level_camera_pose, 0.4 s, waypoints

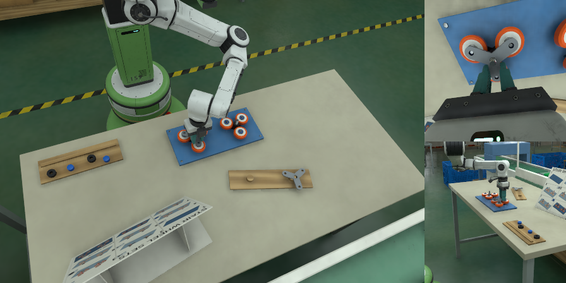R 21 983 616, 0 100 0, 92 0 40, 23. Base. Camera 1041, 7 85 52, 100 -8 0
R505746404500600500592500540023 B500500500

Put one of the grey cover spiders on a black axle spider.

R505747404500600500592500540038
